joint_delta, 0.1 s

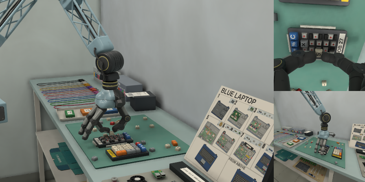R joints 4 35 -39 119 36 39 124, 510 -332 49, -1 0 -100, -98 21 1, 8, tips 0 -18 158, 30 111 167, 0 13 160, -30 111 168. Torso joints 438. Camera -206 -1581 561, 54 81 -24, 83 -56 -1

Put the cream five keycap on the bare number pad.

R502503504502504496497492t500503498i500501500m500496498r500500500
